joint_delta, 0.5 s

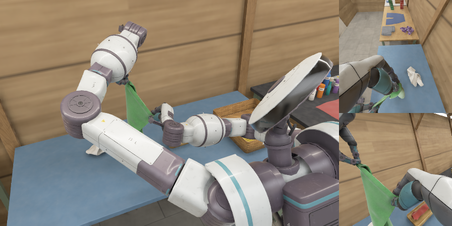R joints 90 8 -77 112 -13 -110 126, 715 190 1174, 78 34 -52, 58 -72 39, 0, tips 21 46 154, 30 62 155, 5 59 154. L joints 139 42 -95 85 85 -106 155, 823 282 1347, 47 -27 -84, 24 -88 41, 0, tips 19 -52 153, 29 -68 155, 5 -57 153. Torso joints 485. Base. Camera -343 499 1898, 78 -29 -55, -38 -93 -4

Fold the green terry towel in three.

R557523504509595526382500t505537484i498475488m502491495 L486539524484551505563501t506467484i499525488m502508496 B500500500
